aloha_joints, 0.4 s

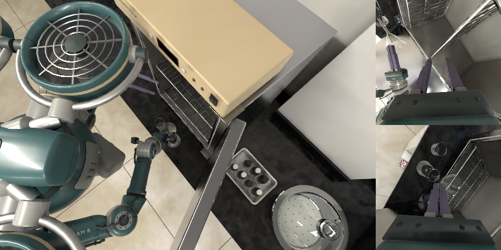R joints 59 -8 -99 75 -126 52 -76, 273 179 241, 12 46 -88, 19 86 47, 2. L joints -16 -10 81 131 -93 93 87, 224 345 395, 94 -17 -30, 30 82 49, 35. Torso joints 897. Camera 417 -25 1112, -5 29 -95, 99 10 -2
[-0.274, -0.183, 1.418, 2.281, -1.616, 1.618, 1.511, 0.43, 1.036, -0.142, -1.721, 1.316, -2.206, 0.913, -1.320, 0.02, 0.897]

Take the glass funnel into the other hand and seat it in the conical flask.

[-0.274, -0.183, 1.418, 2.281, -1.616, 1.618, 1.511, 0.43, 0.905, -0.216, -1.805, 1.062, -2.261, 0.757, -1.399, 0.00, 0.897]
